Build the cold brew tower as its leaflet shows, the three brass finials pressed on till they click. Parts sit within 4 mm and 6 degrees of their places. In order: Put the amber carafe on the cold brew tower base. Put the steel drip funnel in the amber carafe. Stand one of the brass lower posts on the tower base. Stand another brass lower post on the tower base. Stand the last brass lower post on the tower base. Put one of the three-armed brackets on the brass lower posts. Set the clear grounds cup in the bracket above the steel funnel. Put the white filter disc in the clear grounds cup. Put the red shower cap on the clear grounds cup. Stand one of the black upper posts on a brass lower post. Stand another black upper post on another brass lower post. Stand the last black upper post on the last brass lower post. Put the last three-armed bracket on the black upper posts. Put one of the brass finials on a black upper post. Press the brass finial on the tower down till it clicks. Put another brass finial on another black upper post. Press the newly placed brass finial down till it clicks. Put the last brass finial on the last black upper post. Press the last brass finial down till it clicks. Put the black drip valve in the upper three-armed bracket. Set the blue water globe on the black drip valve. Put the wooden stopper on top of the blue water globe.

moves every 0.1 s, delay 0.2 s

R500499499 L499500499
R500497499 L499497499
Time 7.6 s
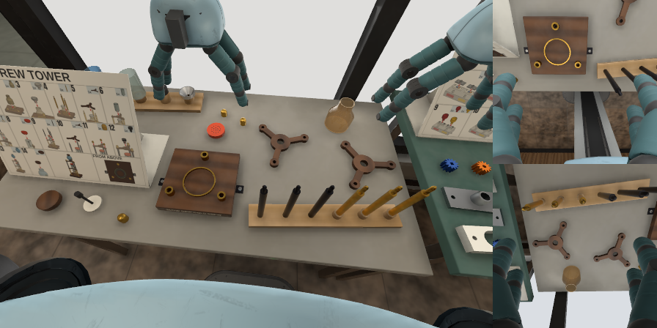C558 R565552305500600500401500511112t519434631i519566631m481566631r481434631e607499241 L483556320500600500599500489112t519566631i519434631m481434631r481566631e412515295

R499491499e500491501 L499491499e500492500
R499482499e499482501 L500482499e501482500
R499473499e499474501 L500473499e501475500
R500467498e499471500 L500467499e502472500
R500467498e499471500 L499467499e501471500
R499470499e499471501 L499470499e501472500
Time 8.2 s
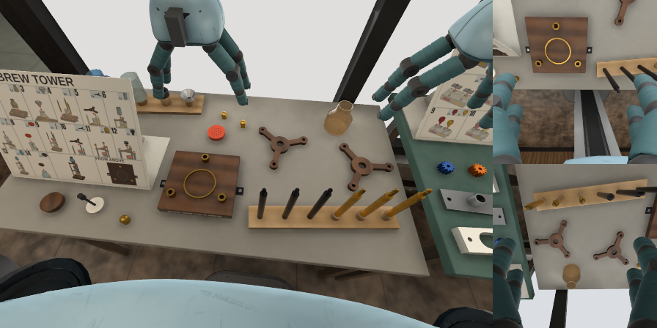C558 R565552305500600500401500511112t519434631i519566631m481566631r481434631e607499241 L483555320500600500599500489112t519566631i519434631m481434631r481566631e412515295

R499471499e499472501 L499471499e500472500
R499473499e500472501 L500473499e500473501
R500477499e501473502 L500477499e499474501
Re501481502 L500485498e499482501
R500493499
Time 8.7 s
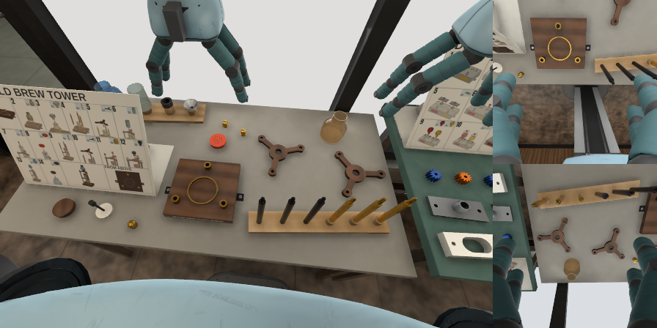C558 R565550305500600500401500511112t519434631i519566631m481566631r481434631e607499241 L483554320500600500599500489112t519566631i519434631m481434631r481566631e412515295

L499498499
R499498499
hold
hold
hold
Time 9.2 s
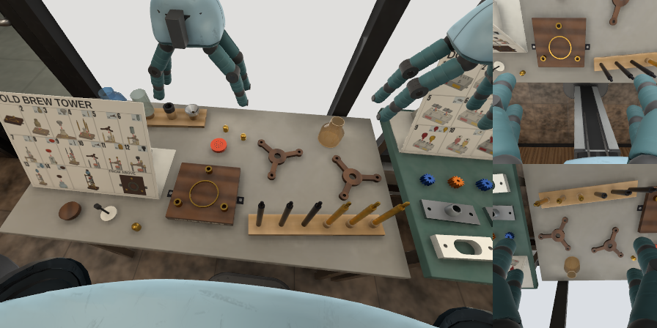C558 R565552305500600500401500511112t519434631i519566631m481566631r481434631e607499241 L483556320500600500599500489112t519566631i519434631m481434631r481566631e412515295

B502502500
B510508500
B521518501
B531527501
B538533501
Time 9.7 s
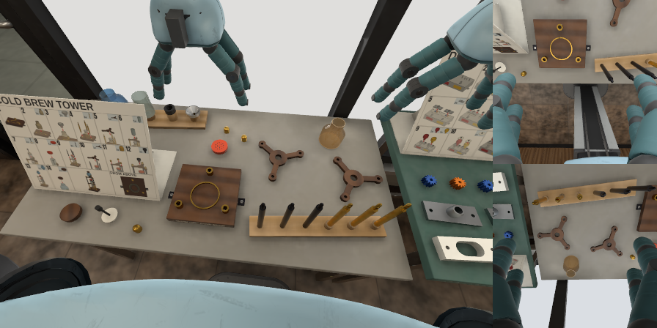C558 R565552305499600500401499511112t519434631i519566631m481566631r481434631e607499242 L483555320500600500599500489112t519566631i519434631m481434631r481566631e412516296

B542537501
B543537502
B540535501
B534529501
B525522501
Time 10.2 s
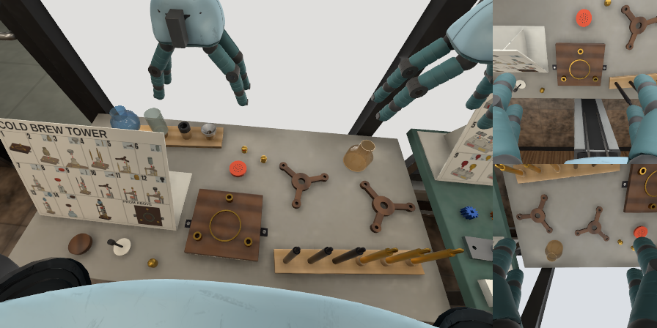C559 R565552305500600499401500511112t519434631i519566631m481566631r481434631e609499238 L483556320500600500599500489112t519566631i519434631m481434631r481566631e415515292

B515512501
hold
hold
hold
hold
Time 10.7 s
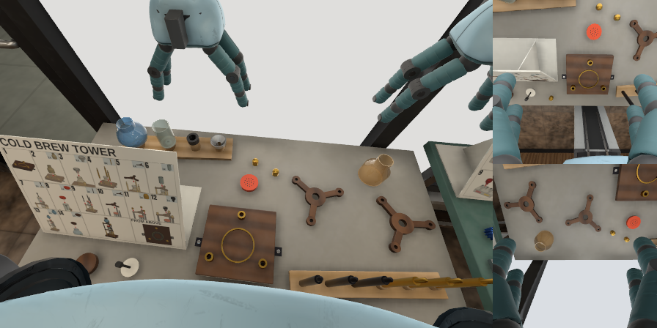C559 R565552304500600500401500511112t519434631i519566631m481566631r481434631e608499239 L483556319500600500599500489112t519566631i519434631m481434631r481566631e413515294

hold
hold
hold
hold
hold
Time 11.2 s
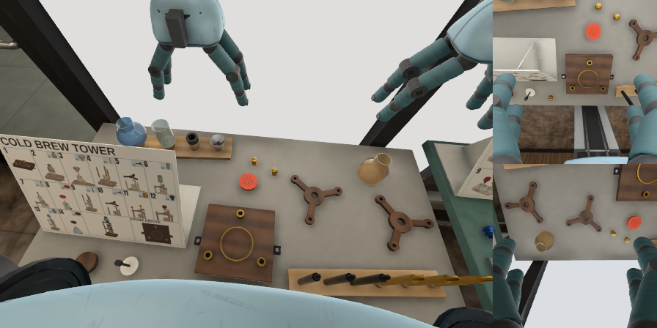C559 R565552305500600499401500511112t519434631i519566631m481566631r481434631e607499241 L483556320500600500599500489112t519566631i519434631m481434631r481566631e412515295

hold
hold
hold
R502499500
R509497501502501501500
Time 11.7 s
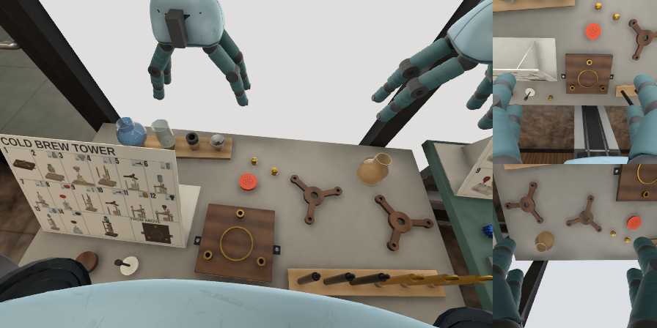C558 R565552305500600500401500511112t519434631i519566631m481566631r481434631e607499241 L483556320500600500599500489112t519566631i519434631m481434631r481566631e412515295

R520496503504503502500e507505490
R533494506505504503500e510508484
R546494507507505504500e514512478
R558495507508506505500e518518473
R569499505510506506500e522525469
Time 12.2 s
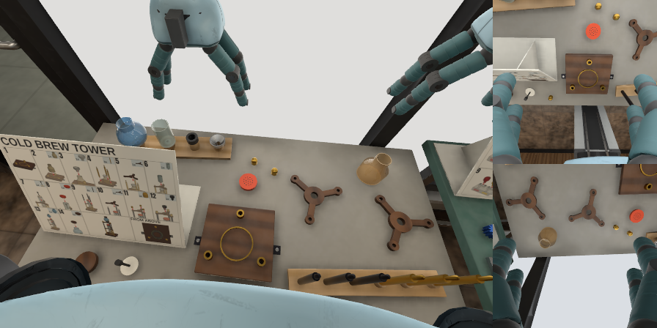C558 R572551306497600504401497514112t519434631i519566631m481566631r481434631e609500238 L483556320500600500599500489112t519566631i519434631m481434631r481566631e412515295

R577506502510506507500e524532468
R581516499510505508500e525540470
R579529497509502508500e524548474
R571544498508498509500e523555481
R559558501507494508500e521560491
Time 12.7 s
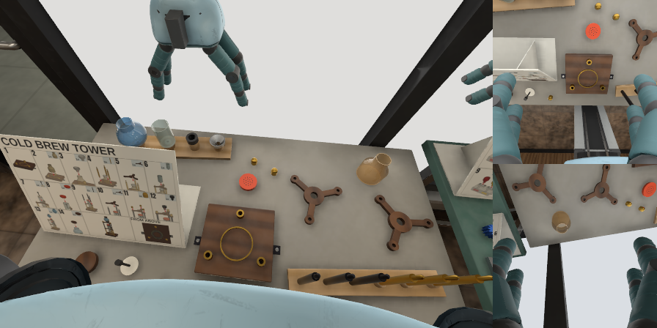C558 R600553309487598517403483520112t519434631i519566631m481566631r481434631e618512226 L483556320500600500599500489112t519566631i519434631m481434631r481566631e412515295

R542570506505489508500e518562502
R523579513503483506500e515562516
R504583521502477503500e510559528
R487581528501472500500e505554539 Le500500500
R474576532501468496500e501546547
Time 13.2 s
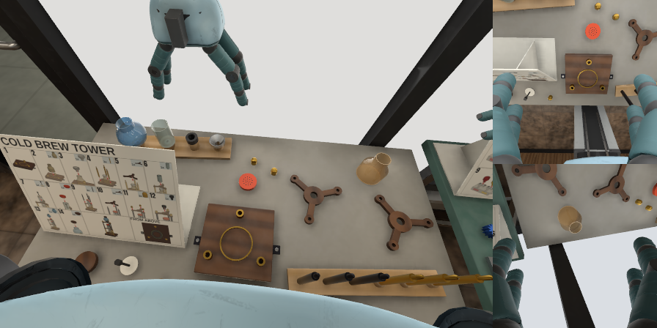C558 R620577311471593523405469506112t519434631i519566631m481566631r481434631e626535222 L483556320500600500599500489112t519566631i519434631m481434631r481566631e412515295

R465566535501465493500e496533553
R461555536501463489500e491524557
R463544535501462485500e488512556
R468533532501463483500e486502552
R476524529501466481500e485495547
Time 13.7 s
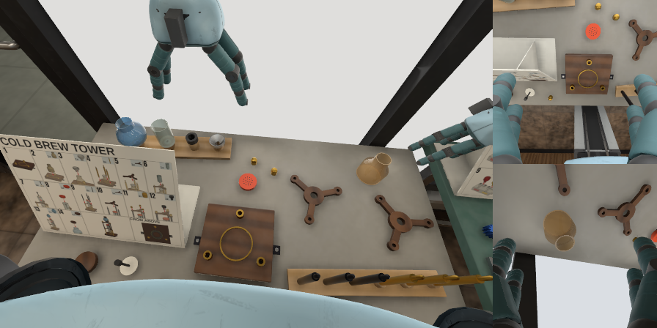C558 R610606324469595509411474463112t519434631i519566631m481566631r481434631e627553240 L483556320500600500599500489112t519566631i519434631m481434631r481566631e412515295

R483515525501470481500e485491541
R490508522501474482500e485489537
R494503518501479484500e487488529
R497500514500484487500e489489522
R499499509500489491500e492492515
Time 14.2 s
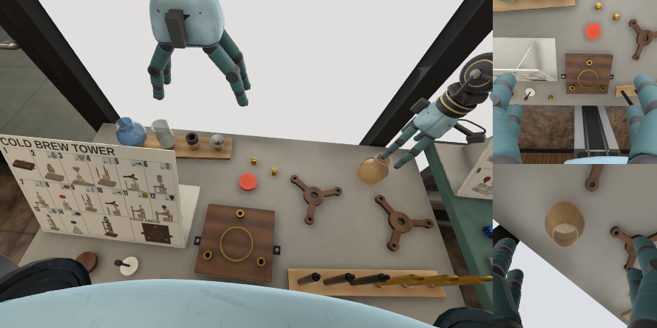C558 R603615334490600500432493427112t519434631i519566631m481566631r481434631e621552258 L483556320500600500599500489112t519566631i519434631m481434631r481566631e412515295

hold
hold
hold
hold
hold
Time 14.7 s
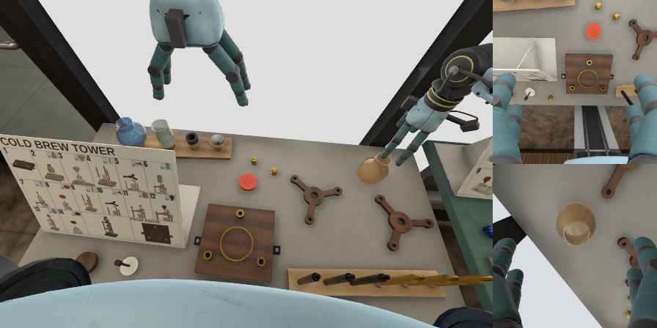C558 R603615338500600499441499419112t519434631i519566631m481566631r481434631e619549264 L483556320500600500599500489112t519566631i519434631m481434631r481566631e412515295

hold
R498499499
R498499498
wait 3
R499503499500498500500t500503500i500497500m500497500r500503500
R499507499500495500500t500512500i500488500m500488500r500512500
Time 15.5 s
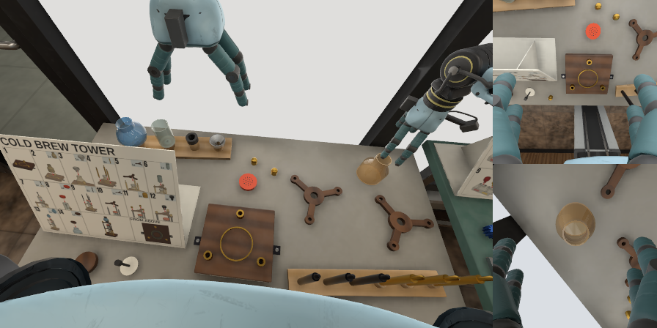C558 R602615338500600499441499419112t519434631i519566631m481566631r481434631e619549263 L483556320500600500599500489112t519566631i519434631m481434631r481566631e412515295

R499512499501492500500t500512500
R499516499501489500500t500511500i500489500m500489500r500511500
R499519499501486500500t500511500i500489500m500490500r500510500
R499522499501483500500t500511500i500489500m500489500r500511500
R499521499501483500500t500511500i500489500m500489500r500511500
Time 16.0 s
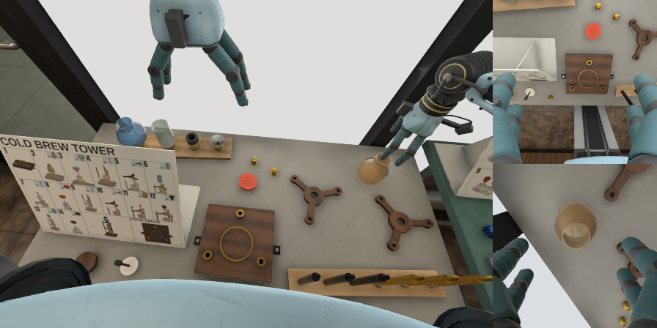C558 R602619338500600500449500414090t519448631i519553631m481553631r481447631e618550264 L483556320500600500599500489112t519566631i519434631m481434631r481566631e412515295

R500520499501484500500t500511500i500489500m500490500r500510500
R500518499501487500500t500505500i500489500m500489500r500511500
R500515498500490500500t500504500i500496500m500496500r500504500
R499510498t500503500i500496500m500496500r500504500
Rt500503499i500497499m500497499r500503499
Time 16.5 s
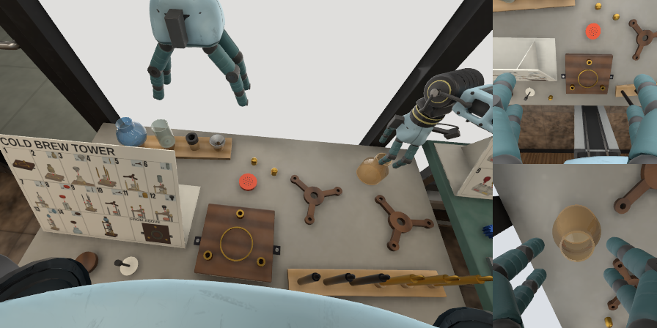C558 R603627338500600500468500405059t519462631i519537632m481538632r481462632e618553264 L483556320500600500599500489112t519566631i519434631m481434631r481566631e412515295

Rt500508499i500487498m500488498r500512498
Rt500503499i500496499m500496499r500504499
Rt500499500i500501500m500501500r500499500
Rm500504501r500496501
R499503499501500499500t500505501i500496501m500496501r500504501
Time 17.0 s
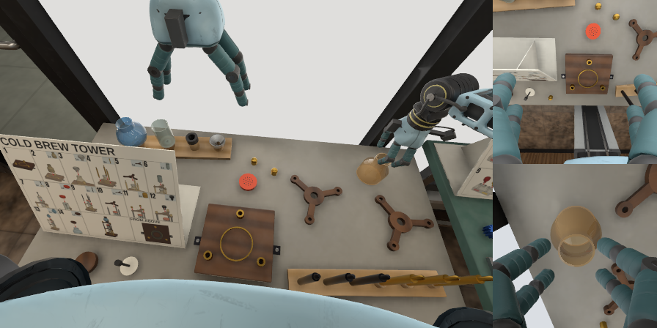C558 R602629337500600500472500404045t519469630i519530630m481531630r481469630e618554265 L483556320500600500599500489112t519566631i519434631m481434631r481566631e412515295

R500510498t500505500i500495500m500495500r500505500
R500515498t500505500i500495500r500505500
R501517498t500505500i500495500m500495500r500505500
R500515498t500505500i500495500m500495500r500505500
R500512499t500505500i500495500m500495500r500505500
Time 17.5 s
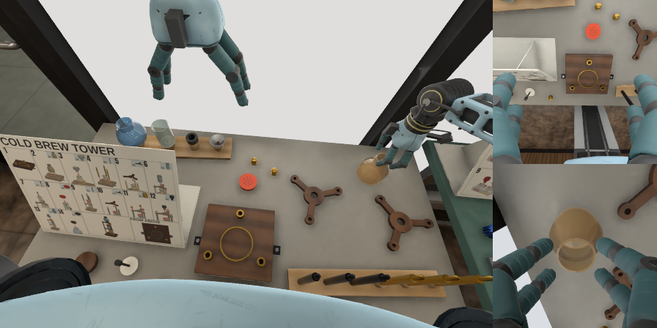C558 R603633337500600500472501404040t519472631i519528631m481529631r481471631e617555265 L483556320500600500599500489112t519566631i519434631m481434631r481566631e412515295

R499508498t500505500i500495500m500495500r500505500
Rt500505500i500495500m500495500r500505500
Rt500505500i500495500m500495500r500505500
Rt500499500i500501500m500500499r500505500
Rt500504499i500493498m500493498r500507498
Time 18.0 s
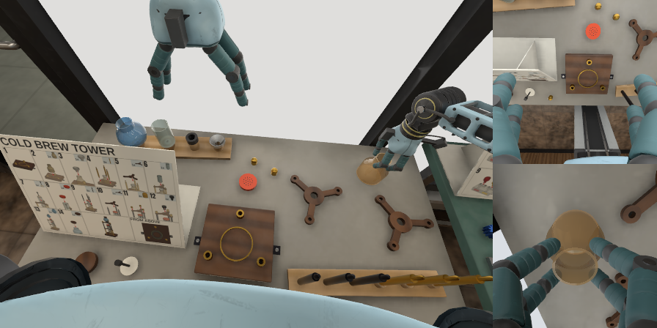C558 R603637337500600501472501404027t519479631i519522631m481522631r481478631e617557265 L483556320500600500599500489112t519566631i519434631m481434631r481566631e412515295

Rt500510496i500486495m500486495r500514495
R500498499i500485495m500485496 L499501499t500494500i500506500m500506500r500494500
R499491499 L498506503500499500500t500488500i500512500m500512500r500488500
R497482498m500486496 L498514507500497500500t500488500i500512500m500512500r500488500
R486475493t500507498 L496525514500494500500t500489500i500511500m500511500r500489500
R473472485 L495536520500492500500t500489500i500511500m500511500r500489500
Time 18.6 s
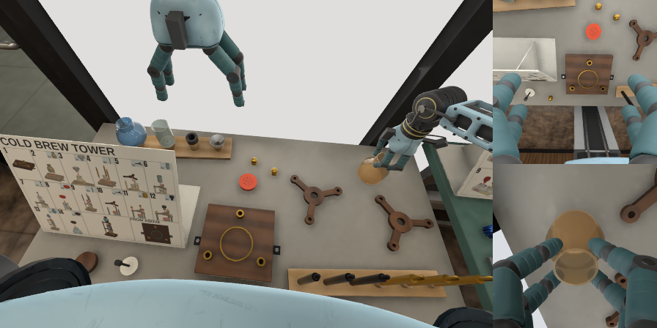C558 R603636337500600501472501404024t519481630i519520631m481521631r481480631e617556265 L483557320500600500599500490100t519557631i519442631m481442631r481558631e412515295

R457474478t500508498i500484495m500484495r500514495 L494547527501488500500t500489500i500511500m500511500r500489500
R446479472t499510497i500482494m500482494r500516494 L493555532501485500500t500494500i500506500m500506500r500494500
R438485468t499511496i500481493m500480493r500518493e502493498 L492560534501482500500t500494500i500510500m500510500r500489500
R435489466m500481493 L492561536501480500500t500497500i500503500m500503500r500497500e505522511
R434492465 L492562536501478500500i500504500m500504500r500496500e508522512
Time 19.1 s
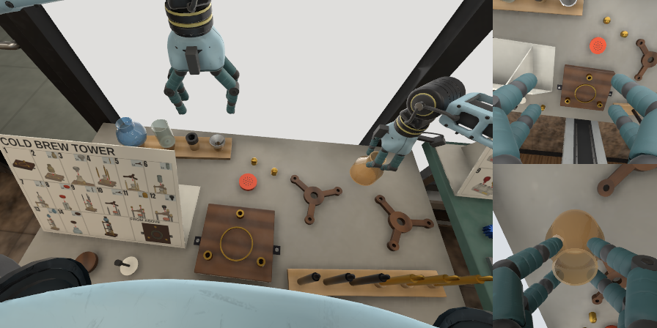C558 R589626330501600501472502404023t519481630i519520631m481521631r481480631e619553262 L481573330500600499600500505072t519543631i519455631m481455631r481545631e412522298

R434493465 L493562536501477500500t500487499i500518498m500518498r500482498e510523512
R435494464 L493563536502477500500t500500499i500501500m500501500r500500499e513526513
R434494464 L493563536502477500500t500502500r500503500e514528512
R434494464 L493562536502478500500i500492500m500492500e517530512
R434494465 L493562536502478499500e520531512
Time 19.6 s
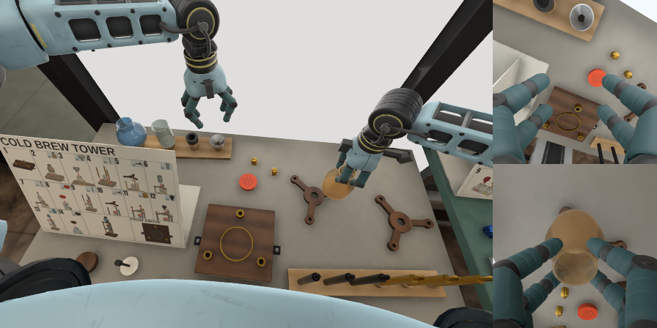C558 R563623317501600501472502404022t519481630i519519631m481521631r481480631e618552264 L479599345500600499594501535054t519536631i519466631m481466631r481534631e415531303

R434494465 L493563535502479500500t500501500
R434494465 L493563533502481500500
R435494465 L494561527502483500500
R434494464 L495557521502486500500
R435494464 L497546513502490500500
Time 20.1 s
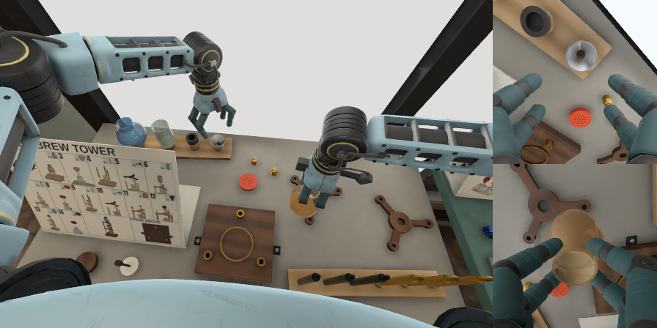C559 R537621303501600501472502404022t519481630i519519631m481521631r481480631e609553276 L476624360500600498580501560065t519540631i519460631m481460631r481540631e424544308

R434494464 L499535506502494500500
R435496464 L500521502
R435499465 L500511500501498499500
R440505467499499501500
R447512471
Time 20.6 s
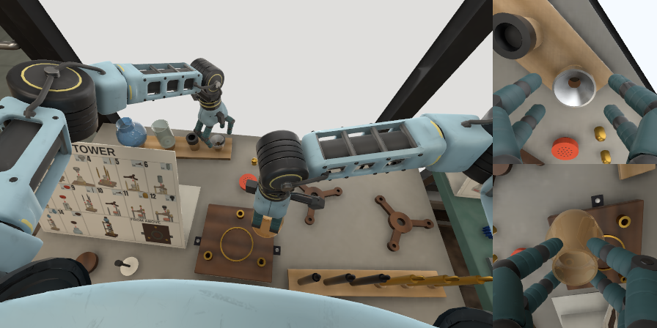C559 R511619289501600501472501404022t519481630i519519631m481521631r481480631e589557290 L476640364500600499573501569065t519540631i519460631m481460631r481540631e431555309

R463518479
R479521488 L501499498
R491517494
hold
hold
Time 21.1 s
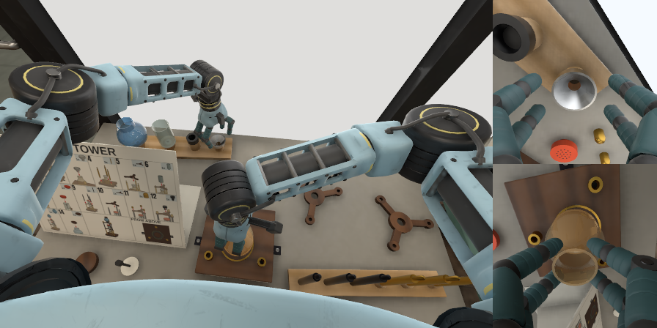C559 R494625281501600500472501404022t519481630i519519631m481521631r481480631e569562295 L476641364500600500572500569065t519540631i519460631m481460631r481540631e432556309

Rr500519492
hold
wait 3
R502500499 L501499498
L501498498
hold
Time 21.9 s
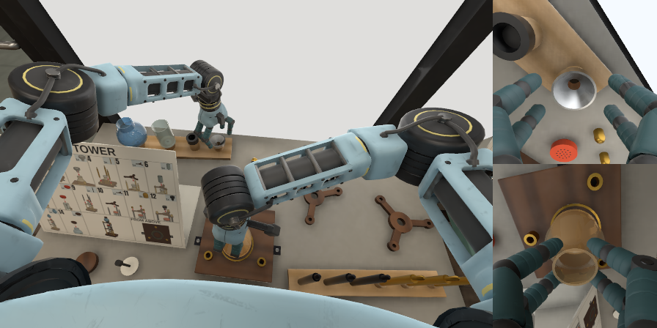C559 R494627280501600500472500404022t519481630i519519631m481521631r481480631e568563295 L476641364500600500572500569065t519540631i519460631m481460631r481540631e431556309

hold
hold
R501501499500500501500
R501504498
R501506498500500502500
R501508498
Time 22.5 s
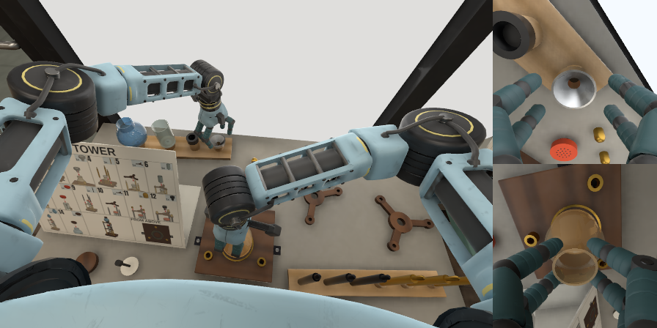C559 R494627281500600500472500404022t519481630i519519631m481521631r481480631e568564295 L476641364500600500572500569065t519540631i519460631m481460631r481540631e431555309

R501509499
R500509499
R500506499
hold
hold
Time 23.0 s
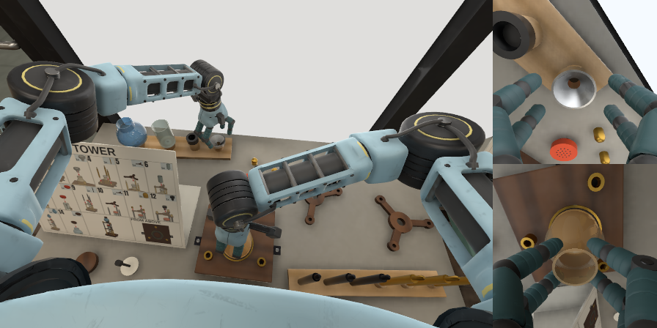C559 R494631280499600500472500404022t519481630i519519631m481521631r481480631e569565294 L476641364500600500572500569065t519540631i519460631m481460631r481540631e431555309

Rt499510497i501482493m501480492r501519492 L500505498t500495500i500505500m500505500r500496500
L501511497
L501514497501501501500t500495500i500505500m500505500r500496500
L501514497t500495500i500505500m500505500r500495500
L500511498t500495500i500505500m500505500r500495500
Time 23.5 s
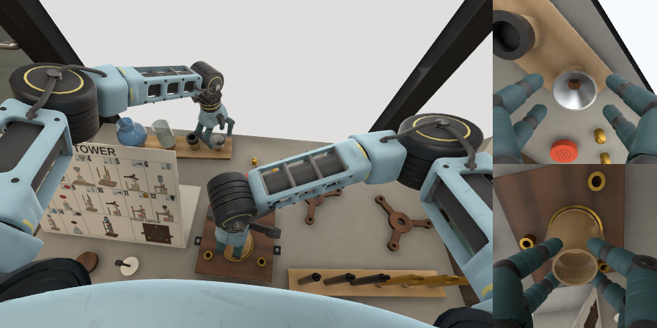C558 R494631280499600500472500404022t519481630i519519630m481520631r481480631e569565294 L476642364500600500572500570058t519537631i519462631m481462631r481538631e432556309

L500508498500500500500t500495500i500505500m500505500r500495500
Lt500495500i500505500m500505500r500495500
Lt500495500i500505500m500505500r500495500
Lt500495500i500505500m500505500r500494500
Lt500495500i500505500m500505500r500494500
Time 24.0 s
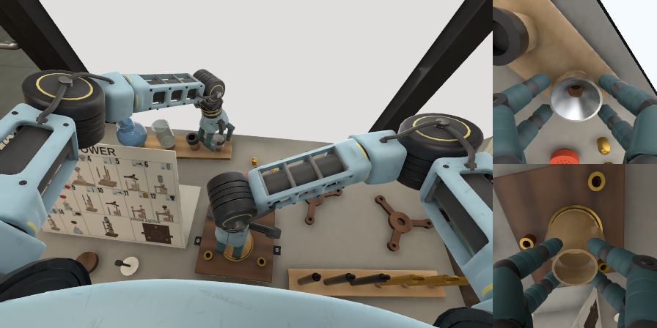C559 R494631280499600500472500404022t519481630i519519630m481520631r481480631e569565294 L476647363500600500572500569045t519530631i519469631m481469631r481532631e433559309

Lt500499500i500505500m500501500r500494500
Lt500499499i500502499m500502499r500498499
Rt500505499i500491497m500490497r500510497 L500496499t500494499i500508498m500509498r500492498
Rt500501500i500501500m500501500r500501500 L500490499t500490497i500514496m500516496r500486496
R501500499t500498500i500502500m500502500r500498500 L500480499t500488497i500517495m500518495r500482495
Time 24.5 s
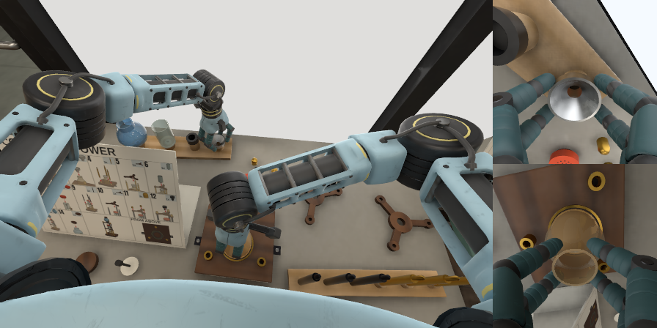C559 R494631280499600500472500404022t519481630i519519630m481520631r481480631e569565294 L476647363500600500572500569037t519526631i519473631m481471631r481527632e433559309

R501499499t500496500i500504500m500504500r500496500 L501469499
R500495498t500489500i500510500m500510500r500489500 L504464491
R500488498t500475500i500524500m500523500r500476500 L509465480
R501478499t500481500i500519500m500518500r500480500 L514469468500499500500
R502468500r500488500 L516474463
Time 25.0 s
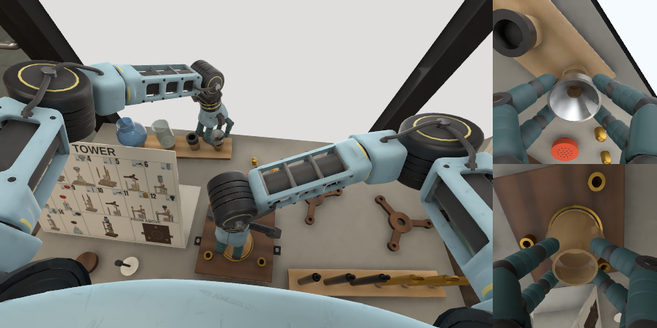C559 R494631280499600500472500404033t519476631i519524631m481526631r481475631e569565294 L476639363500600500572500569034t519524631i519474631m481473631r481526631e430554309

R508464508t500498500m500504500e503489501 L515479464e490481498
R518466520m500501500e522480500 L513484470
R530474533e534479496 L509489478
R539484543
R543492548500500499500
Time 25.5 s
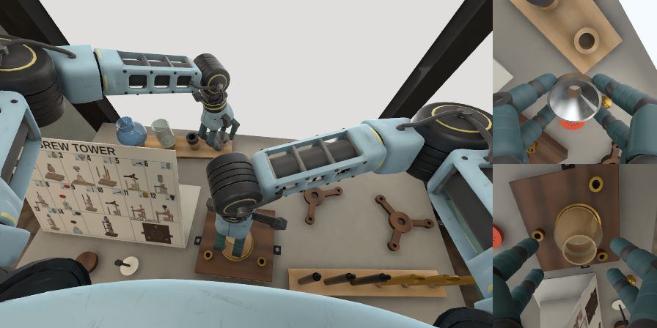C558 R496619283499600500472500404070t519457631i519543631m481543631r481458631e572560295 L482628351500600501572499570034t519524631i519474631m481473631r481526631e424545308

R544496550
R544497551
R545498551
R545497551
R545497551501501499500
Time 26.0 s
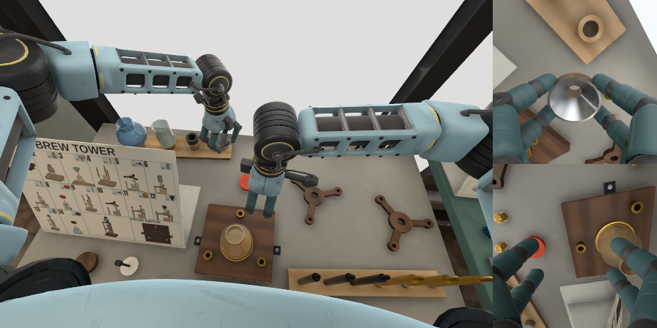C559 R512615302499600499473499404070t519457631i519543631m481543631r481458631e588555291 L483627348500600500572500570034t519524631i519474631m481473631r481526631e424544308

R543497548
R539498544
R533498537501500499500
R526498528
R517499518
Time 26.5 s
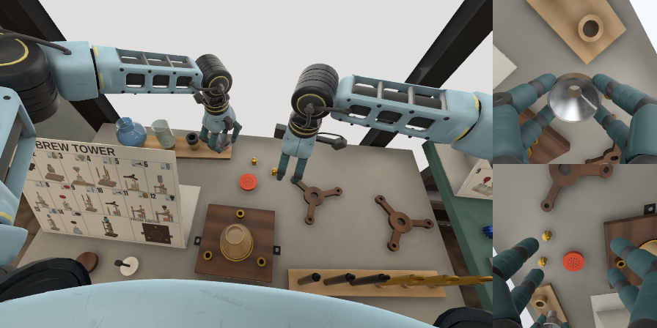C559 R530614322499600499472499404070t519457631i519543631m481543631r481458631e597553286 L483627348500600500572500570034t519524631i519474631m481473631r481526631e423544308

R509499509
R504499504
hold
hold
hold
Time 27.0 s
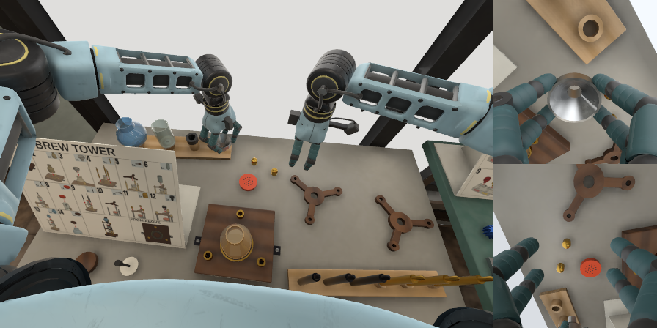C559 R537614330500600500472500404070t519457631i519543631m481543631r481458631e599553285 L483627348500600500572500570034t519524631i519474631m481473631r481526631e423544308

B499501499
B494506492
B484516478
B473528464
B466535455
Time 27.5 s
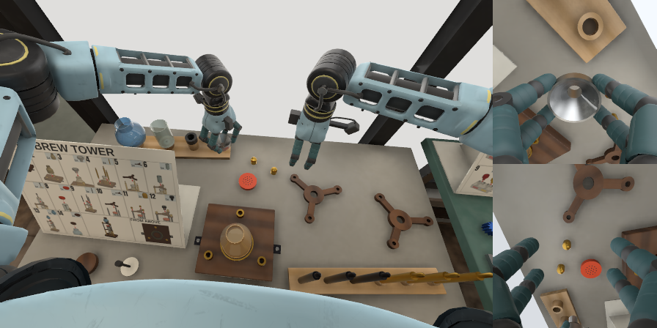C559 R536614330500600500472500404070t519457631i519543631m481543631r481458631e598553285 L482627347500600500572500570034t519524631i519474631m481473631r481526631e423543306

B464538451
B466536454
R501502502 B472529462
B482519475
hold
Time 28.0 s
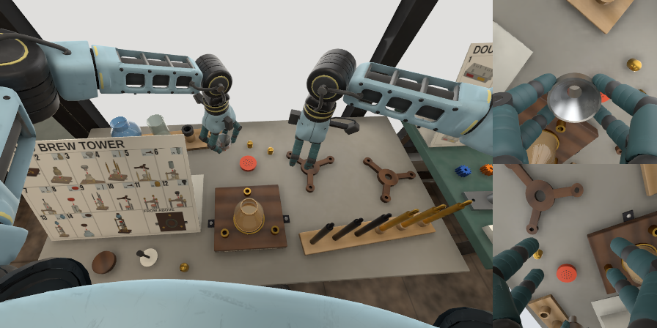C558 R537614331500600500472501404070t519457631i519543631m481543631r481458631e600553289 L483627348500600501572499570034t519524631i519474631m481473631r481526631e425544309

hold
hold
hold
hold
hold
